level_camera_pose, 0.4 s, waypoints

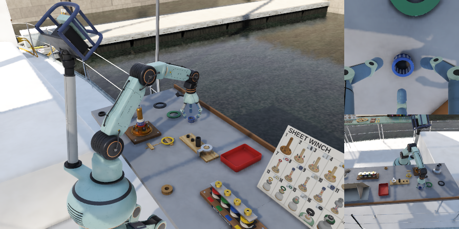R 70 893 1596, -1 100 0, 87 1 50, 69, tips 0 -42 147, 37 21 146, -37 22 147. Base. Camera 941, -2 49 87, 100 5 0
R517723649499600500587501550069t500500500i500500500m500500500 B500500500

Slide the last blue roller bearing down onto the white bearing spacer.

R517724650500600501587500550067t500502500i498499500m502499500
